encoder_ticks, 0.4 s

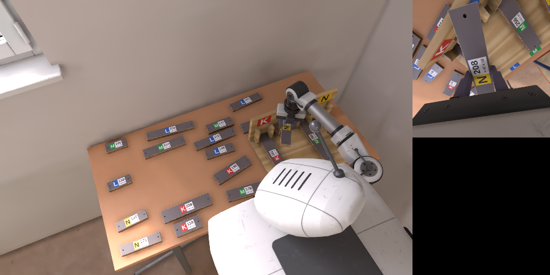R joints 94 99 -80 107 -78 97 46, 603 -302 210, 0 0 -100, -54 -84 0, 41. Torso joints 687. Base. Camera 10 256 1322, 51 -16 -84, -37 -93 -5
3119,3177,1141,3260,1162,3153,2577,41,687,0,0,2048

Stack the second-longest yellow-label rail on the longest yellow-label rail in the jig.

3154,3159,1133,3121,1121,3173,2268,32,687,0,0,2048
